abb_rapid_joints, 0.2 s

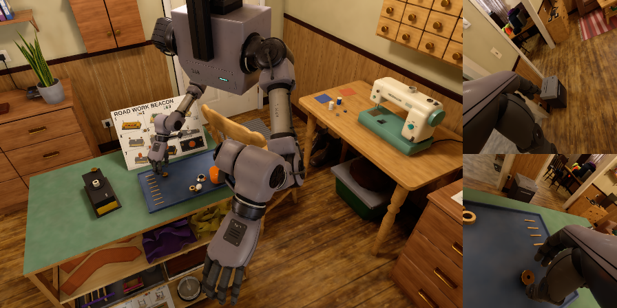R joints -50 8 117 18 -31 -19, 168 -277 57, 0 0 -100, 97 25 0, 39, tips 15 20 125, 23 74 125, 5 73 125, -11 40 66, -27 38 59. L joints 41 28 99 29 -102 4, 592 424 470, 0 0 -100, -100 0 0, 96, tips 15 12 123, 26 -105 124, 5 -106 125, -16 -106 122, -40 -102 103. Torso joints 735. Base. Camera 840 642 1050, -61 -46 -65, -57 82 -5
T_ROB_R: MoveAbsJ [-49.7,8.1,116.7,17.7,-30.8,-18.7], vmax, fine, tool0;
T_ROB_R: g_MoveTo 38.7;
T_ROB_R: Set_thumb [14.6,19.9,124.7];
T_ROB_R: Set_index [22.9,73.8,125.4];
T_ROB_R: Set_middle [5.0,73.3,125.3];
T_ROB_R: Set_ring [-11.3,39.8,65.8];
T_ROB_R: Set_little [-27.1,37.7,59.2];
T_ROB_L: MoveAbsJ [40.6,28.4,99.3,29.0,-101.8,4.5], vmax, fine, tool0;
T_ROB_L: g_MoveTo 96.0;
T_ROB_L: Set_thumb [15.0,12.0,123.1];
T_ROB_L: Set_index [25.9,-105.4,124.4];
T_ROB_L: Set_middle [5.0,-106.2,125.3];
T_ROB_L: Set_ring [-16.1,-106.3,121.7];
T_ROB_L: Set_little [-39.7,-102.0,103.2];
Set_torso [734.7];
Set_base [0.0,0.0,0.0];

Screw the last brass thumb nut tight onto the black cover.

T_ROB_R: MoveAbsJ [-47.7,7.5,112.3,19.4,-28.7,-21.0], vmax, fine, tool0;
T_ROB_R: g_MoveTo 39.0;
T_ROB_R: Set_thumb [14.7,20.1,124.7];
T_ROB_R: Set_index [23.2,73.4,124.9];
T_ROB_R: Set_middle [5.0,73.4,125.3];
T_ROB_R: Set_ring [-11.4,39.9,65.5];
T_ROB_R: Set_little [-27.1,37.7,58.7];
Set_base [0.0,-0.1,0.0];
